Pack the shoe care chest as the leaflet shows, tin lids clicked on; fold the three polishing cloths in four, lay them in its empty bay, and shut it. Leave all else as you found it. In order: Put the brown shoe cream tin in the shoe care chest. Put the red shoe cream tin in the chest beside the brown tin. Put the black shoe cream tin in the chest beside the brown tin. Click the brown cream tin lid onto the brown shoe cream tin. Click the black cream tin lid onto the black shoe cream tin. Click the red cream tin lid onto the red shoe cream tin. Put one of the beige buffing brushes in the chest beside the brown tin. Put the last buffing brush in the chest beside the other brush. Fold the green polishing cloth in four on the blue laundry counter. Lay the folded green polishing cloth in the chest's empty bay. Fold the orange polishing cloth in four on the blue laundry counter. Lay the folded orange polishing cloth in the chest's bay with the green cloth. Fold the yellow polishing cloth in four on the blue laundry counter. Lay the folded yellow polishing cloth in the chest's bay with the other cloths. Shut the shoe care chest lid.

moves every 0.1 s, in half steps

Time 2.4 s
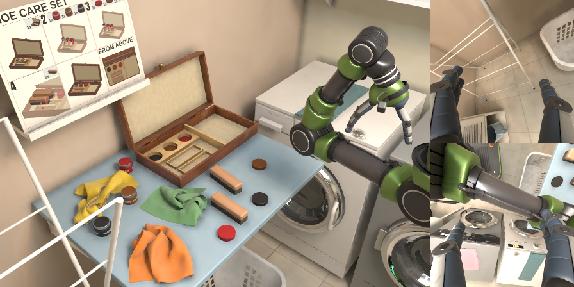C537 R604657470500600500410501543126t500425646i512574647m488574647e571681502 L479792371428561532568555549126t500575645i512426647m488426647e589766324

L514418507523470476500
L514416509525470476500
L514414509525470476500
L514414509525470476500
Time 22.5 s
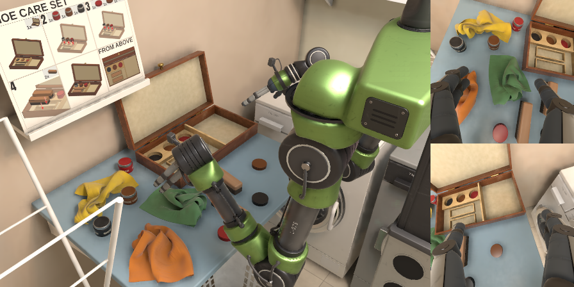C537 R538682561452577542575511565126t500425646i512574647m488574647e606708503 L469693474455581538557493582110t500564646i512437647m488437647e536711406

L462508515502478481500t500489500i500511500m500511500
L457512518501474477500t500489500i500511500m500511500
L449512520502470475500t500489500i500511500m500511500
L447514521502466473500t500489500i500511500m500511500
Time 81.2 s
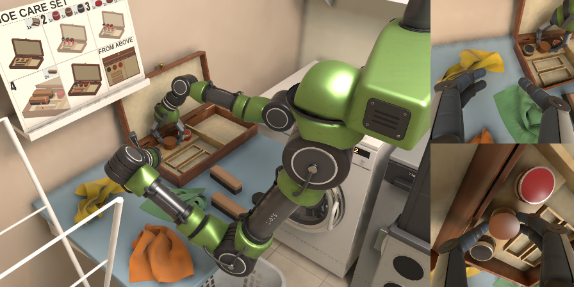C537 R455725559500600500600500498044t500471644i512531645m488534646e549670519 L440697487467567566588497548055t500537645i512464647m488465646e512704414

hold
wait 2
R508528498t500530488
R508526498
R507522496
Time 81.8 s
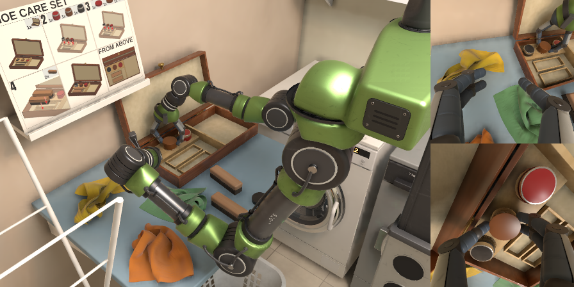C537 R455725559500600500600500498044t500472643i512531645m488534646e549670519 L440697487467567566588497548055t500537645i512464647m488465646e512704414

R507518496
R507514496
R507510496
R507508496
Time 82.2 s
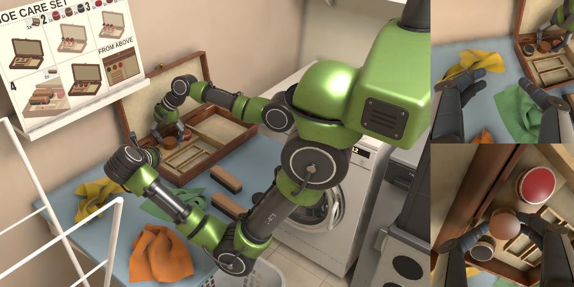C537 R455725559500600500600500498044t500472643i512531645m488534646e550671519 L440697488467567566588497548055t500537645i512464647m488465646e512704414

R507506496
hold
hold
hold
R507504496
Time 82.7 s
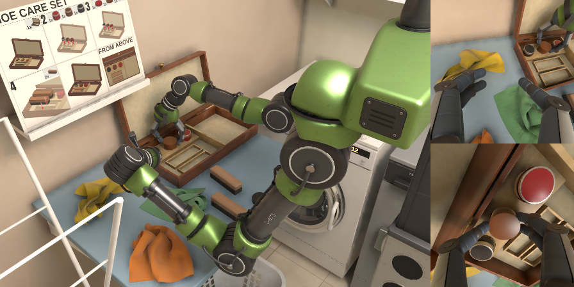C537 R455725559500600500600500498044t500472643i512531645m488534646e550671519 L440697488467567566588497548055t500537645i512464647m488465646e512704414

R505502497
R505498497
R506494499
R506492499
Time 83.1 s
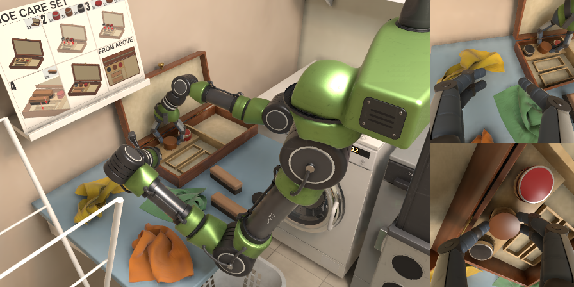C537 R456724558500600500600500498044t500472643i512531646m488534646e550672518 L440697488467567566588497548055t500537645i512464647m488465646e512704414

R506492499
hold
hold
hold
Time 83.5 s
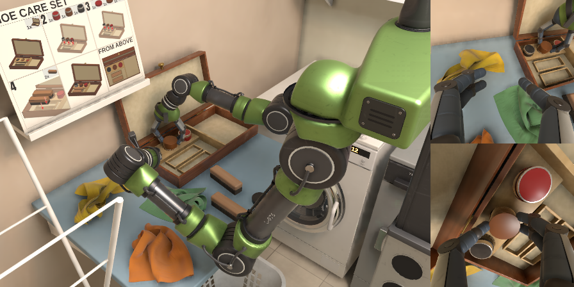C537 R456724558500600500600500498044t500472643i512531646m488534646e551672518 L440697488467567566588497548055t500537645i512464647m488465646e512704414

hold
hold
R504500499
R502502500
R502504500
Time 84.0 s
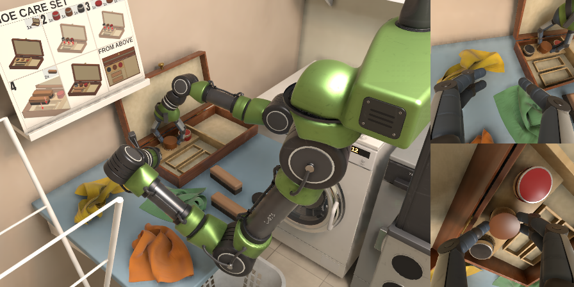C537 R456724559500600500600500498044t500472643i512531646m488534646e551672518 L440697488467567566588497548055t500537645i512464647m488465646e512704414

hold
hold
hold
Rt500516495i500486497m500484497
Rt500501500i500499500m500499500
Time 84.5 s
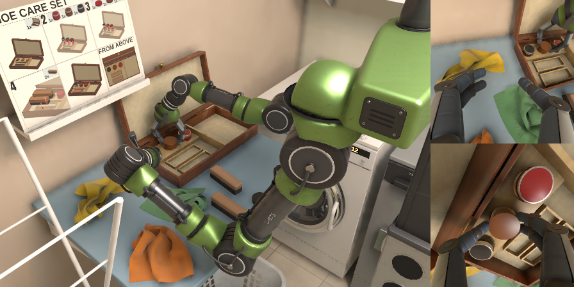C537 R456724559500600500600500498044t500471643i512531646m488534646e550672518 L440697488467567566588497548055t500537645i512464647m488465646e512704414

Rt500499500i500501500m500501500
Rt500498500i500503500m500503500
Rt500497500i500504500m500504500
Rt500494500i500505500m500505500
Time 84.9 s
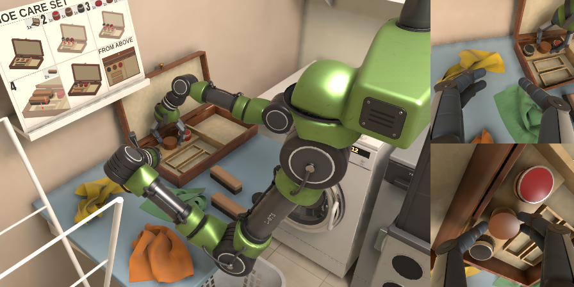C537 R456725558500600500600500498051t500467644i512535646m488538646e550672518 L440697488467567566588497548055t500537645i512464647m488465646e512704414

Rt500493501m500502500
Rm500499500
Rt500497501i500501501m500499500
Rt500499501m500499500
hold
Rt500499501
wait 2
R504494499
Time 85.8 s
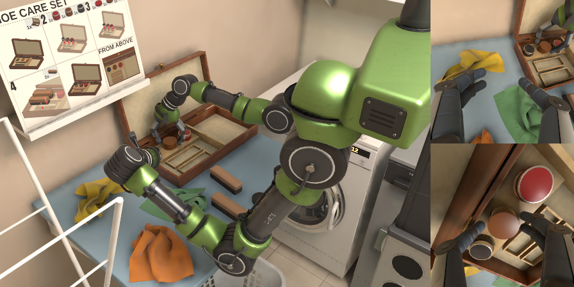C537 R456725558500600500600500498059t500461646i512538647m488539647e550672518 L440697488467567566588497548055t500537645i512464647m488465646e512704414

R504490499
R504478499t500499500
R507468496
R520460487
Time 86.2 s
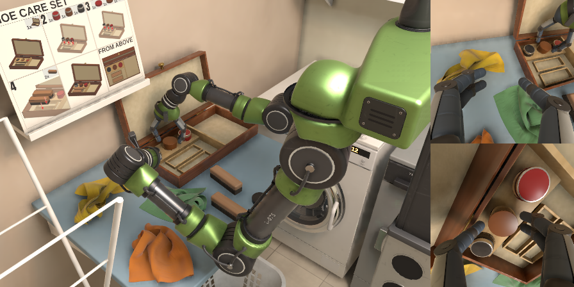C537 R456722558500600500600500498060t500461646i512538647m488539647e551672518 L440697488467567566588497548055t500537645i512464647m488465646e512704414

R535460475
R556462458
R575464445
R587472434
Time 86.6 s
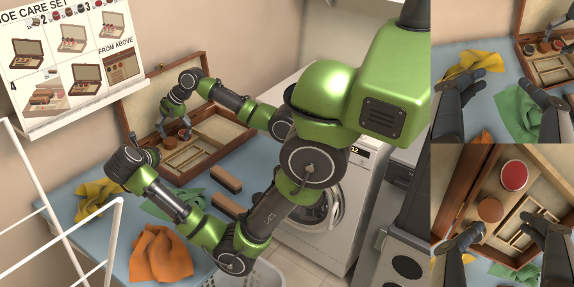C537 R463716553500600500600500498060t500460646i512538647m488539647e556680515 L440697488467567566588497548055t500537645i512464647m488465646e512704414

R593482426500498500500
R593490422500496500500
R594496420500494498500
R595500416500494498500
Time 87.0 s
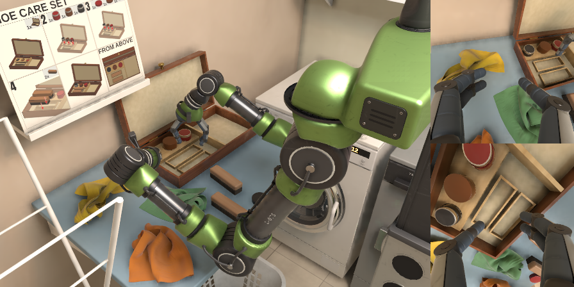C537 R478713540499600501600501500060t500460646i512538647m488539647e568693507 L440697488467567566588497548055t500537645i512464647m488465646e512704414

R598502413500492498500
R597502413
R595502416498492499500
R597502415498494499500
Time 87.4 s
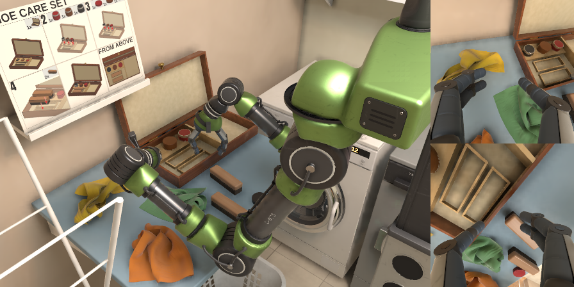C537 R494713526499600501600501504060t500460646i512538647m488539647e581702499 L440697488467567566588497548055t500537645i512464647m488465646e512704414

R598502413498492499500
R597502413500494498500
R595502416500492498500
R592504419
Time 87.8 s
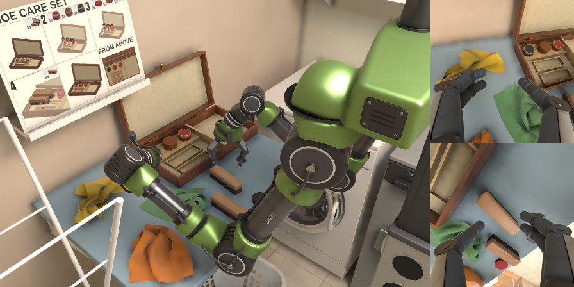C537 R510714512500600501600500508060t500460646i512538647m488539647e595708491 L440697488467567566588497548055t500537645i512464647m488465646e512704414

R588506421498494500500
R581512427498496500500
R573520433500496500500
R560528442500496498500
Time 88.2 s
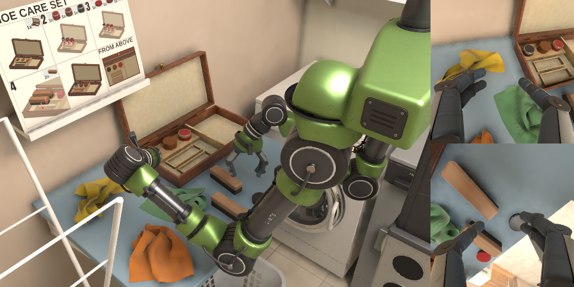C537 R524716499499600500599501511060t500460646i512538647m488539647e610711485 L440697488467567566588497548055t500537645i512464647m488465646e512704414

R549534453
R540538462
R531536468
R525528476
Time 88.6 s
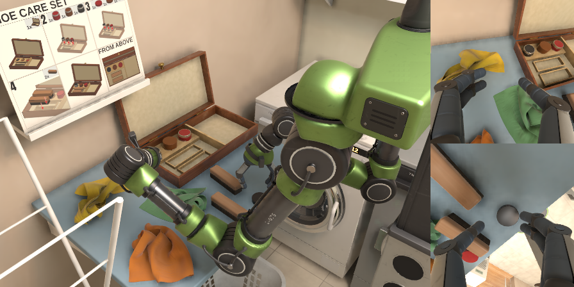C537 R531722492500600500599500512060t500460646i512538647m488539647e621711483 L440697488467567566588497548055t500537645i512464647m488465646e512704414

R517518484
R510510491
hold
hold
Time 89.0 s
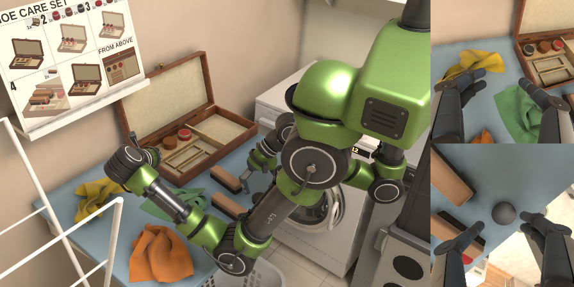C537 R533724490500600500599500512060t500460646i512538647m488539647e625711483 L440697488467567566588497548055t500537645i512464647m488465646e512704414

hold
Rt500498500i500503500m500502500
R502504500
R502508501t500498500
R502512501
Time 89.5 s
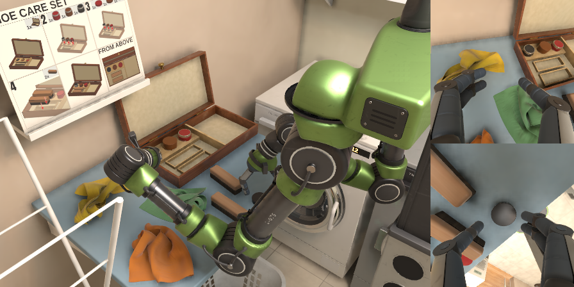C537 R533725490500600500599500512064t500459646i512540647m488540647e625711482 L440697488467567566588497548055t500537645i512464647m488465646e512704414

R503514503m500501500
R504514501
R505514503
R504514501
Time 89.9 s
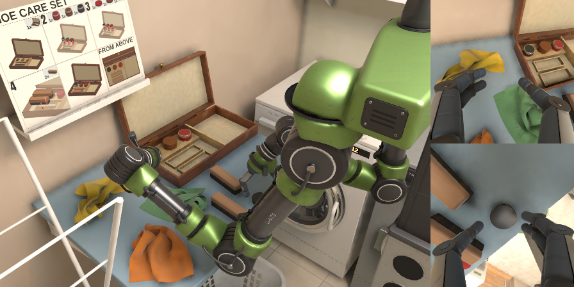C537 R533728491500600500599500512065t500458646i512540647m488540646e627711482 L440697488467567566588497548055t500537645i512464647m488465646e512704414

R504514501
R504514501
R504514501
R503512503
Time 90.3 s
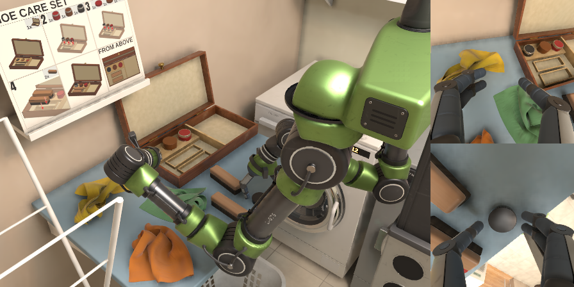C537 R533730491500600500599500512065t500458646i512540647m488541646e628711482 L440697488467567566588497548055t500537645i512464647m488465646e512704414

R502512501
R502512501
R502512500
R502512500
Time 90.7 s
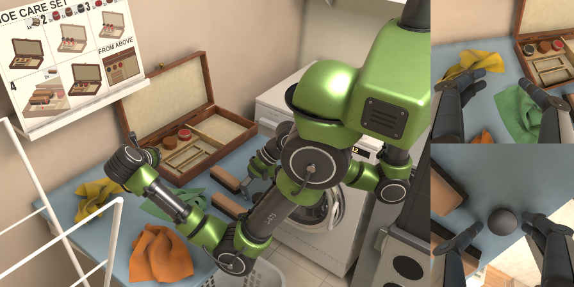C537 R533732491500600500599500512065t500458646i512540647m488541646e629711482 L440697488467567566588497548055t500537645i512464647m488465646e512704414

R502510500
R502508500
hold
R502500500
hold
Ri500501500
hold
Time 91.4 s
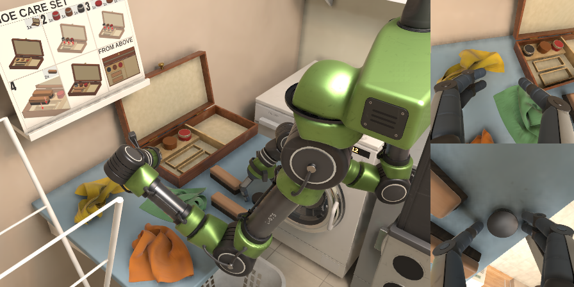C537 R533733491500600500599500512065t500458645i512541647m488541646e630711482 L440697488467567566588497548055t500537645i512464647m488465646e512704414

Rt500499499
hold
Rt500503500i500497500m500497500
Rt500505500i500495500m500495500
hold
Rt500505500i500495500m500495500
Rt500505500i500495500m500495500
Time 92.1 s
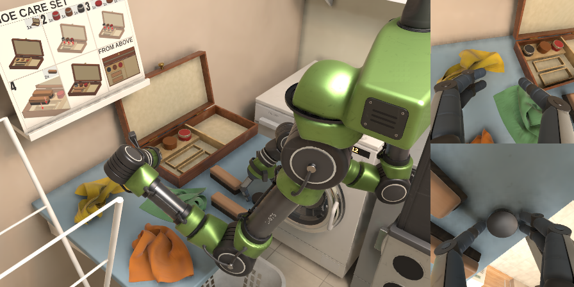C537 R534733491500600500599500512055t500463645i512536647m488536646e630711482 L440697488467567566588497548055t500537645i512464647m488465646e512704414

Rt500505500i500495500m500495500
Rt500505500i500495500m500495500
Rt500505500i500495500m500495500
Rt500499500i500495500m500501500
Rt500503500i500498500m500497500
Rt500513497i500491498m500490498
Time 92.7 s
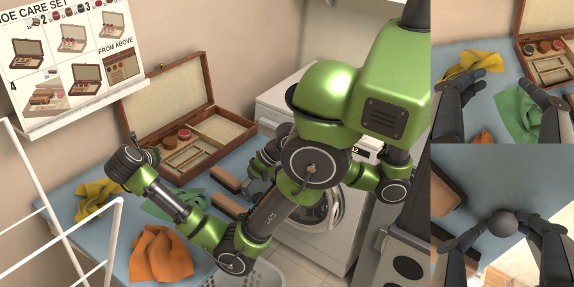C537 R533733491500600500599500512049t500467646i512532647m488533647e630711482 L440697488467567566588497548055t500537645i512464647m488465646e512704414

Rt500523493i500485496m500483496
Rt500525492i500482495m500481495
Ri500481495m500480495
Rm500479495
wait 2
R502492500
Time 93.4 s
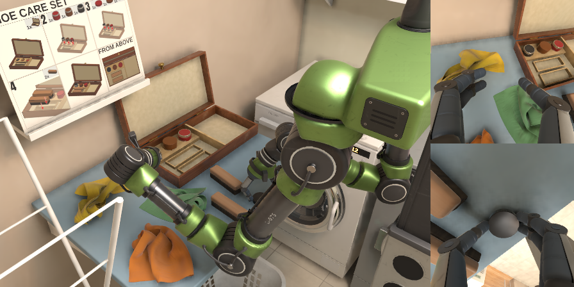C537 R533733491500600500599500512045t500470645i512531646m488533646e630711482 L440697488467567566588497548055t500537645i512464647m488465646e512704414

R502484500
R502466500
R500452500
R489438507
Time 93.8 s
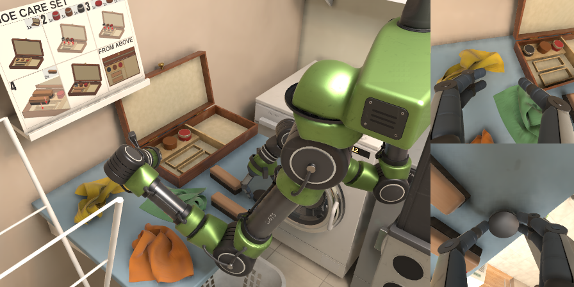C537 R534729491500600500599500512045t500470645i512531646m488533646e628711482 L440697488467567566588497548055t500537645i512464647m488465646e512704414

R477434516
R456436529
R434440542
R417452551
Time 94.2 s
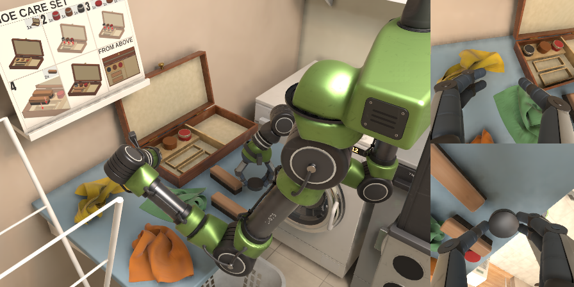C537 R527719495500600500599500512045t500470645i512531646m488533646e615711484 L440697488467567566588497548055t500537645i512464647m488465646e512704414

R406462555500502500500
R401476559500504500500
R395486558500504502500
R393496558500506502500
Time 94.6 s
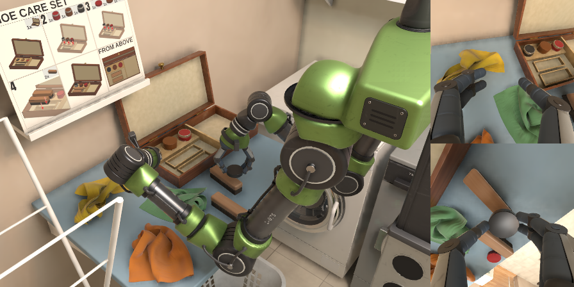C537 R513714504501600500599499511045t500470645i512531646m488533646e596708489 L440697488467567566588497548055t500537645i512464647m488465646e512704414

R392500557500506502500
R392502557500506502500
R391504559500506502500
R392504557500506502500
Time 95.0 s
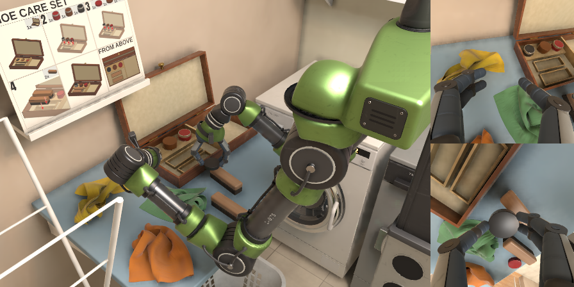C537 R492714514500600499600500507045t500470645i512531646m488533646e580702495 L440697488467567566588497548055t500537645i512464647m488465646e512704414

R394504556500506502500
R396502556500506502500
R398504555500506502500
R400504555500506502500
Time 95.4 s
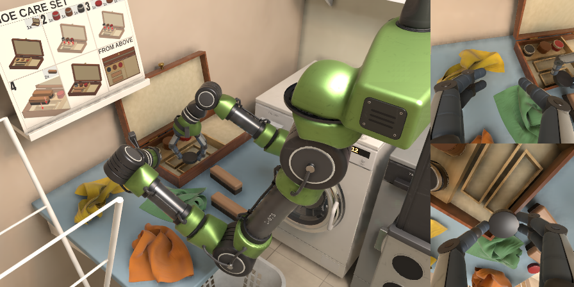C537 R474715524501600499600499504045t500470645i512531646m488533646e566694500 L440697488467567566588497548055t500537645i512464647m488465646e512704414

R404506554
R414506553
R424508551503502503500
R432510551
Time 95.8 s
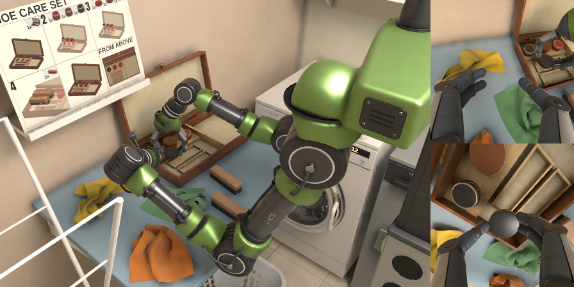C537 R458716533501600499600499502045t500470645i512531646m488533646e555682506 L440697488467567566588497548055t500537645i512464647m488465646e512704414

R436510550
R439510547500500502500
R446510542
R458512533
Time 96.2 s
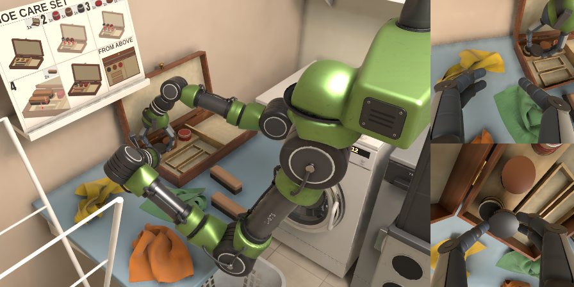C537 R447718541500600500600500502045t500470645i512531646m488533646e546670511 L440697488467567566588497548055t500537645i512464647m488465646e512704414

R473512525
R485510514
R496506507
R500502502
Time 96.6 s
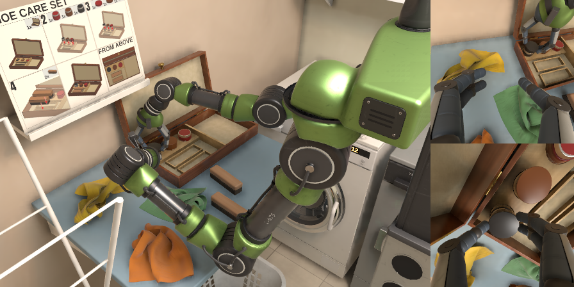C537 R443720544500600500600500502045t500470645i512531646m488533646e542662513 L440697488467567566588497548055t500537645i512464647m488465646e512704414

hold
hold
hold
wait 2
R506496499
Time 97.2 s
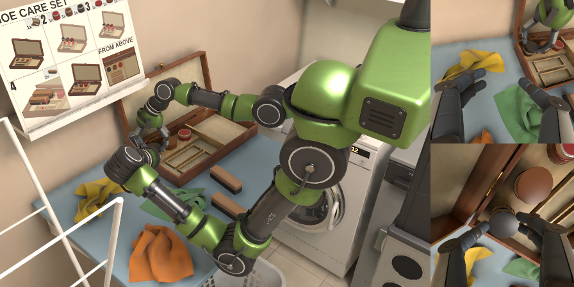C537 R443721544500600500600500501045t500470645i512531646m488533646e542662513 L440697488467567566588497548055t500537645i512464647m488465646e512704414

hold
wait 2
R504498501t500526491i500478494m500476493
Rt500531488i500474492m500472491
R502498501t500532488m500471491
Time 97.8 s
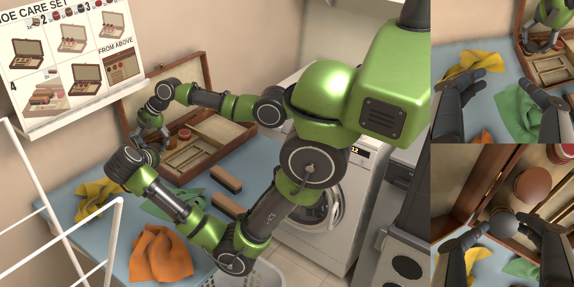C537 R443721544500600500600500501044t500470644i512530646m488533646e542663513 L440697488467567566588497548055t500537645i512464647m488465646e512704414

R502500501
R502502501
R502506501
R504506499
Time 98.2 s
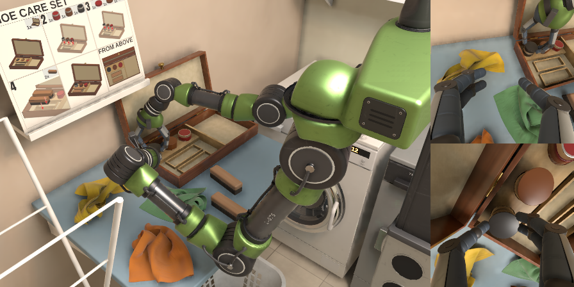C537 R443721544500600500600500501044t500470644i512530646m488533646e541662513 L440697488467567566588497548055t500537645i512464647m488465646e512704414

R504506499
R504506499
R504506499501500498500
R504508499
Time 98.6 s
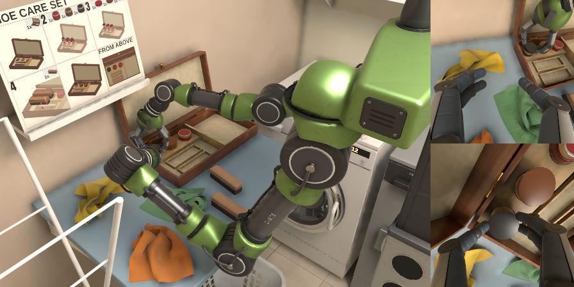C537 R442722545500600500600500501044t500470644i512530646m488533646e541661513 L440697487467567566588497548055t500537645i512464647m488465646e512704414

R504510499
R506512499500500500500
R504496499
hold
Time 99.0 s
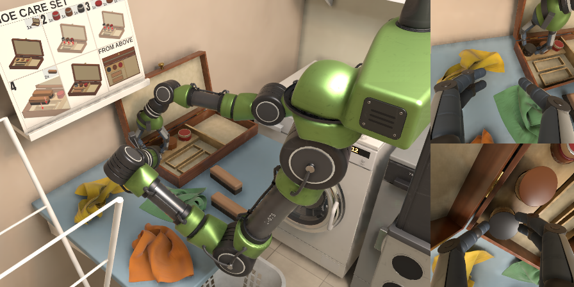C537 R442723544501600500600499501043t500470644i512529646m488533646e541661513 L440697488467567566588497548055t500537645i512464647m488465646e512704414

hold
hold
hold
hold
R506500499
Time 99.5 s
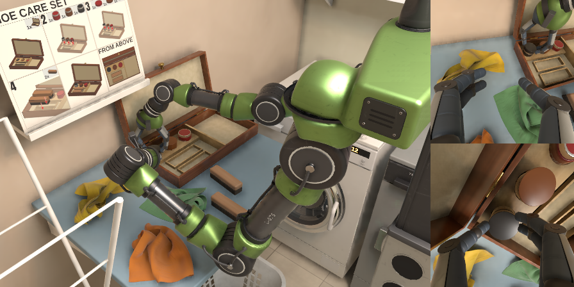C537 R442722545500600500600500501043t500470644i512529646m488533646e541661513 L440697488467567566588497548055t500537645i512464647m488465646e512704414

R506506499
R506512499
R504514499
R504516499
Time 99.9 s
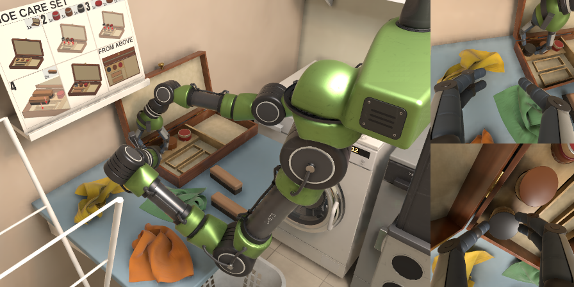C537 R442723544500600500600500501043t500470644i512529646m488533646e541661513 L440697487467567566588497548055t500537645i512464647m488465646e512704414

R506522501
R506526501
R506528501
R506530501
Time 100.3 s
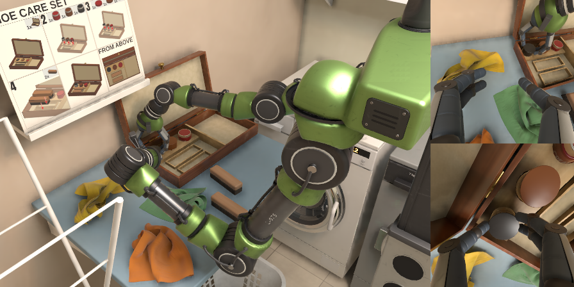C537 R442724544500600501600500501043t500470644i512530645m488533646e540659514 L440697487467567566588497548055t500537645i512464647m488465646e512704414

R506532501t500532487m500472492
R506532501
R506534501
hold
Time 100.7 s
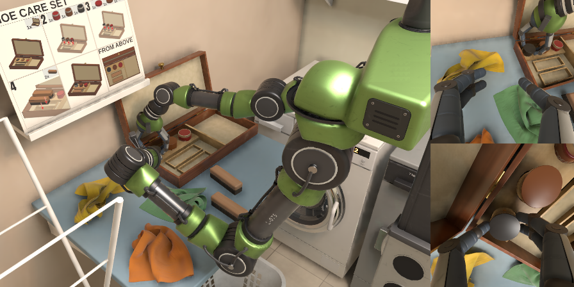C537 R442725545500600501600500501043t500472644i512530645m488534646e539657514 L440697487467567566588497548055t500537645i512464647m488465646e512704414

hold
hold
R510526498
R510522498
R510518498
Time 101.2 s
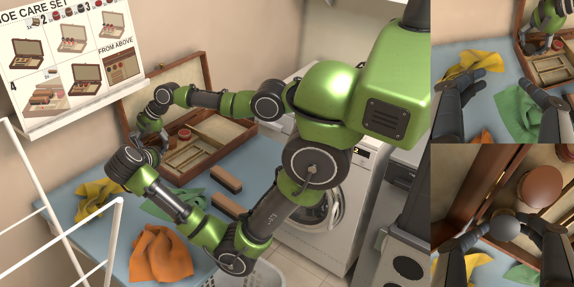C537 R442725545500600501600500501043t500472643i512530645m488534646e539658514 L440697487467567566588497548055t500537645i512464647m488465646e512704414

R510512498
R510506498
R510502498
R508496498
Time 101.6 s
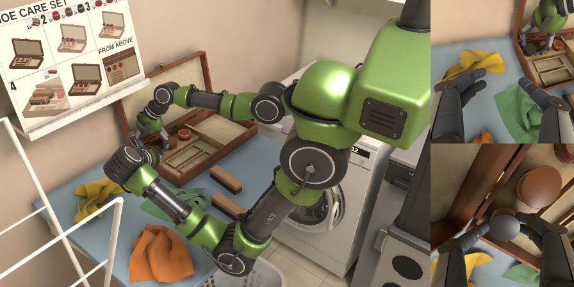C537 R442725545500600500600500501043t500472644i512530645m488534646e540660514 L440697488467567566588497548055t500537645i512464647m488465646e512704414

R508492498
R508490498
R506488499
hold
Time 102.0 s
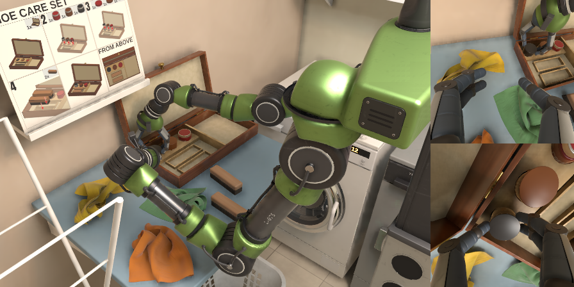C537 R443724545500600500600500501043t500472644i512531646m488534646e541661513 L440697488467567566588497548055t500537645i512464647m488465646e512704414

R506492499
hold
hold
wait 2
R504500499
